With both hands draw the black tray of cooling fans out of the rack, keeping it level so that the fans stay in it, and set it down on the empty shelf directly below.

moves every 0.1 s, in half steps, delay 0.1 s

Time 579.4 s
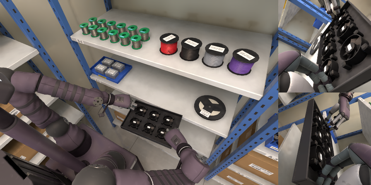C550 R526693327524582552431476568000t514533639i522546639m506552640r491537558l477536552e464597262 L467694376529591531405524519000t514464639i524452640m506447640r491463557l477465552e360590351

L495514496e506502512
Ri500498500m500488493
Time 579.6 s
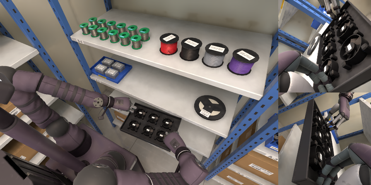C550 R525696326523582552431476568000t514533639i522546639m506552640r491537558l477536552e465597262 L467696375528591530405523519000t514464639i524452640m506447640r491463557l477465552e361590352

hold
L498498499t504482494i498505498m499511494
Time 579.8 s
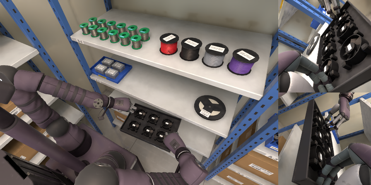C550 R525696326523582552431476568000t514533639i523546639m507552640r491537558l477536552e465597262 L467696375528591530405523519000t514464639i524452640m506447640r491463557l477465552e361590352

hold
R497498500
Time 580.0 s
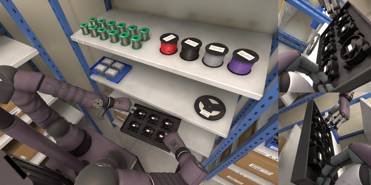C550 R525696326523582552431476568000t515533639i523546639m507551640r491537558l477536552e465597262 L467696375528591530405523519000t514464639i523452640m506447640r491463557l477465552e361590352

R497504500e497504500 L498504499e500506500
R497512500e497514500 L499512502e500514500
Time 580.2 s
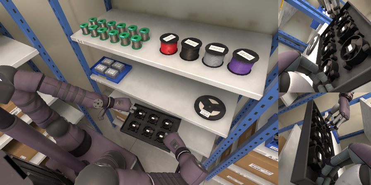C550 R525696326523582552431476568000t515533639i523546639m507551640r491537558l477536552e465597262 L467696374528591530405523519000t514464639i523452640m506447640r491463557l477465552e361590352

R497522500e497524500 L499522502e500526500
R497530500e497536500 L499532502e498536499
